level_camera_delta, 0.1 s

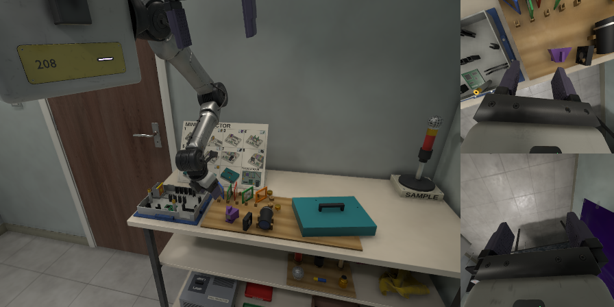R -21 -11 411, 13 99 8, 97 -11 -24, 94. L -93 504 790, 29 90 33, 74 1 -67, 58. Base. Camera 640, -2 41 91, 100 4 0

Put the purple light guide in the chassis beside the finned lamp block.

R500500500 L535498477500482499500 B500500500
